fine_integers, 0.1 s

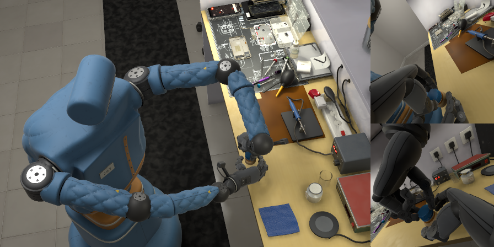R 534 323 60, -46 79 -40, 87 50 0, 52, tips 18 12 123, 26 78 125, 6 82 124, -15 78 121. L 529 330 95, 0 0 -100, 85 -52 0, 26, tips 10 -23 123, 25 -64 124, 6 -67 125, -14 -42 57. Camera 1028 -530 1527, -43 46 -78, 80 60 -9
53382,32300,6030,-10265,-17724,-6649,5155,1810,1229,12344,2639,7827,12499,560,8239,12422,-1534,7782,12119,52873,32998,9545,-27376,-15374,8,2565,1012,-2337,12272,2506,-6407,12446,560,-6697,12502,-1352,-4244,5674

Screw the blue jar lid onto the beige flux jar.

53333,32328,6033,-10257,-17726,-6643,4934,1700,1355,12328,2694,7927,12443,560,7939,12422,-1555,7899,12114,52885,32983,9543,-27375,-15380,7,1065,2112,-6138,10872,2419,-4551,11762,560,-4650,11547,-1341,-4248,5666
